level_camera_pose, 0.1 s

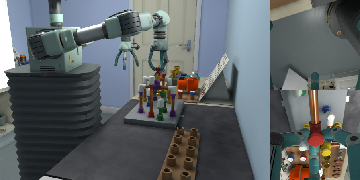R 122 199 1213, -1 100 -1, -62 0 78, 20, tips 0 -18 145, 16 12 145, -15 6 145. L -58 225 1488, 0 100 0, -7 0 -100, 142, tips 0 82 147, 71 -41 147, -71 -41 147. Base. Camera 441, 0 25 97, 100 0 0
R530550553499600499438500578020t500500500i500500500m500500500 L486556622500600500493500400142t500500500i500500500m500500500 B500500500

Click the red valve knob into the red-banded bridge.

R530549553500600499438500578020t500499500i501501500m499501500 L485556622
